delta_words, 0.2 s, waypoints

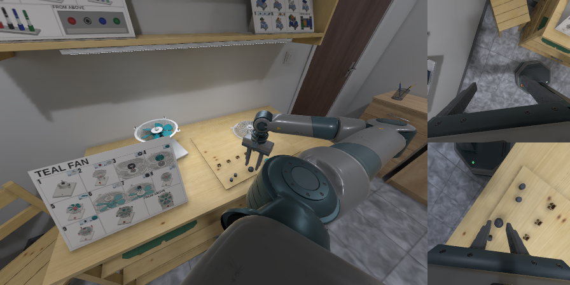R 196 557 483, 0 100 0, -81 0 59, 43. L -570 219 -340, 0 100 0, 56 0 83, 128. Base. Head -56 40. Camera 605, 0 64 77, 100 0 0

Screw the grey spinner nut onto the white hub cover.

R down 20 cw 2 L right 0 tipaway 0 B500500500
